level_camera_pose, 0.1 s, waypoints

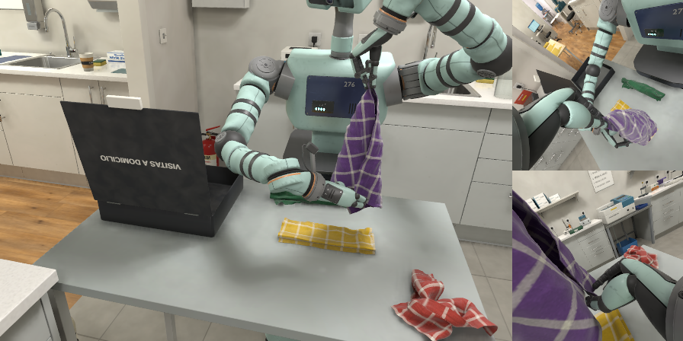R 246 447 806, 64 41 65, 66 14 -74, 9, tips 13 24 105, 12 55 106, 6 37 62. L 248 189 842, 23 97 -8, 89 -25 -37, 0, tips 12 -36 106, 13 -47 106, 5 -38 54. Base. Camera 598, 0 43 90, 100 -1 0
R561612451564541565566514426009t500500500i500500500m500500500 L562547461523597492589475463000t500500500i500500500m500500500 B500500500

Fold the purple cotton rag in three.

R562612452564541565566514426001t500506500i501494500 L562548461523597492589475462000t501488496i502512496
